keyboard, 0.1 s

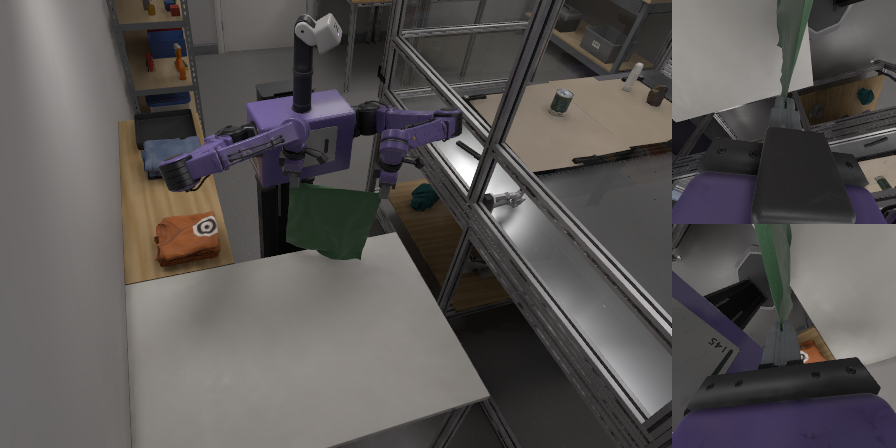R -57 987 1175, 1 100 10, -10 10 -99, 2. L 225 986 1144, 1 99 10, 11 -10 99, 2. Base. Camera 1329, 5 70 71, 100 -7 0

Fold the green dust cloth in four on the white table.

R> f2 s2 x2 L> f2 s2 x2
